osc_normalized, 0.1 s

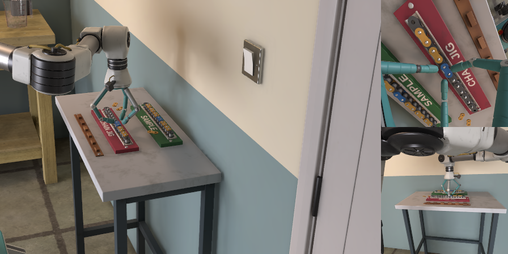R 514 -241 16, 1 0 -100, -41 91 0, 29, tips 0 -21 167, 18 10 167, -18 10 168. Base. Camera 13 -1834 756, 39 83 -40, 91 -41 3

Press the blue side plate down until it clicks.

[0.026, -0.002, 0.002, -0.004, 0.006, 0.014, 0.67, 0.000, 0.000, 0.000, 0.000, 0.000, 0.000, 0.000, 0.000, 0.000, 0.000, 0.000, 0.000]
